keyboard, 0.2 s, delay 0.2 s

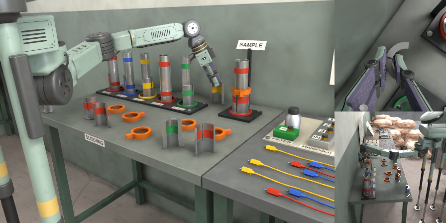R 188 329 1247, 42 91 -1, -8 2 -100, 12. Base. Camera 412, -2 34 94, 100 5 0

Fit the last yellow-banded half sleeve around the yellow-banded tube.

> a10 r23 s15 k1 e13 l1 x12
